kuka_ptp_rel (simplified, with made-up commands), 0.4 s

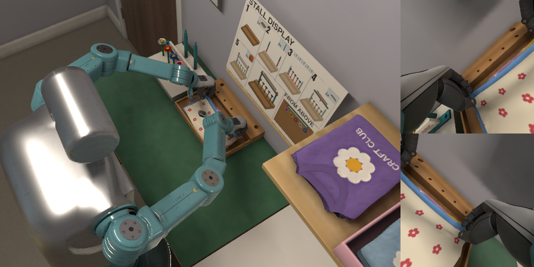R joints 71 -6 -88 46 29 -58 70, 617 40 54, 4 0 -100, 100 0 4, 11, tips 15 34 125, 21 60 125, 4 60 125. L joints 66 40 -79 76 37 -46 53, 620 255 55, 4 0 -100, -100 0 -4, 12, tips 15 -33 125, 21 -60 125, 4 -60 126. Torso joints 314. Base. Camera 64 -550 1399, 28 42 -86, 85 -53 2

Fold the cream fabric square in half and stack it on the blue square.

R: PTP_REL {A1 -0.65, A2 -0.72, A3 -0.10, A4 -1.82, A5 -0.38, A6 1.22, A7 -0.14}
R: GRIP(11.4)
L: PTP_REL {A1 -0.59, A2 -0.50, A3 -0.01, A4 -1.06, A5 -0.46, A6 0.82, A7 0.03}
